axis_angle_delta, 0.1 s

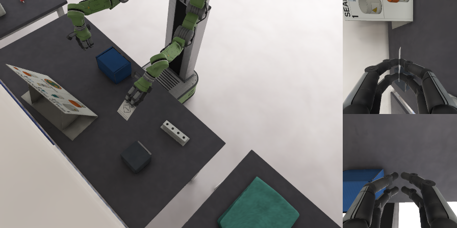R 598 -156 140, 0 0 -100, 2 -100 0, 4, tips 19 -10 146, 18 10 147, -18 10 147, -18 -11 147. L 670 334 196, 76 2 -65, -65 -1 -76, 0, tips 18 3 146, 18 -8 146, -18 -7 146, -18 4 145. Base. Camera 1060 875 1372, -38 -27 -89, -71 70 9

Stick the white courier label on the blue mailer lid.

right position: 0.0 0.0 0.0; rotation: 0.83 -0.55 -0.01 0.1; gripper: 0.4; thumb: 0.0 0.0 0.0; index: 0.0 -0.1 -0.1; middle: 0.0 0.0 0.0; ring: 0.0 0.0 0.0
left position: -1.8 -5.8 0.5; rotation: -0.11 0.98 -0.15 3.3; thumb: 0.0 -1.2 -0.7; index: 0.0 1.8 -0.9; middle: 0.0 1.8 -0.9; ring: 0.0 -1.7 -0.9
base: 0.0 0.0 0.0
